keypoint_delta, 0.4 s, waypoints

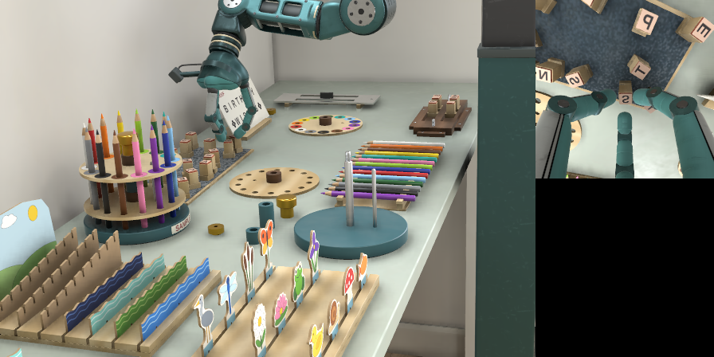R -108 456 1706, 0 100 0, 49 0 87, 24, tips 0 -21 152, 18 10 152, -18 10 152. Base. Camera 515, -2 31 95, 100 6 0

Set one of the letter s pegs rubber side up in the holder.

R500514502499499495503500503t500498500i502501500m498501500 B500500500
